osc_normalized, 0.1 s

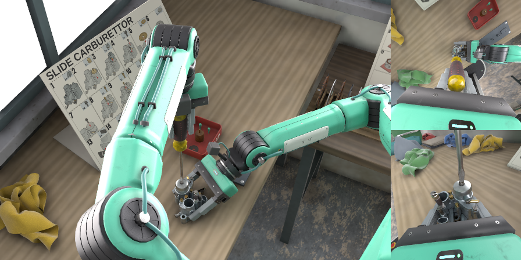R 558 -61 20, 34 81 -47, 92 -39 0, 75. L 572 -69 282, -8 7 -99, -61 -79 0, 31. Base. Camera 139 433 1053, 40 -51 -76, -79 -61 -1

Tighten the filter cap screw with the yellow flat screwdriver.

[0.000, 0.000, 0.000, 0.000, 0.000, 0.000, -0.19, 0.002, 0.002, -0.007, 0.000, 0.000, 0.000, 1.00, 0.000, 0.000, 0.000]
